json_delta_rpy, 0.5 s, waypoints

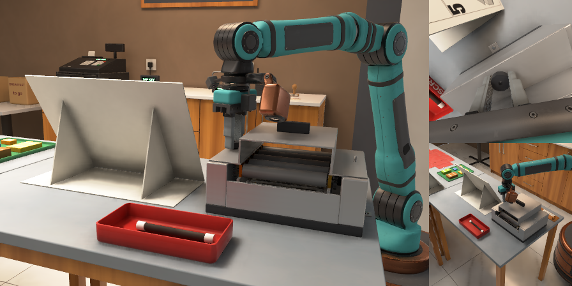R 822 -85 110, 0 0 -100, -98 -20 0, 27. Camera 1440 533 296, -65 -73 -21, -75 67 3

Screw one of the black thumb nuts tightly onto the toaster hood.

{"arm": {"position": {"x": -0.1, "y": 0.2, "z": -0.5}, "rotation": {"roll": -0.1, "pitch": 0.0, "yaw": -65.2}, "grip": 0.00}}
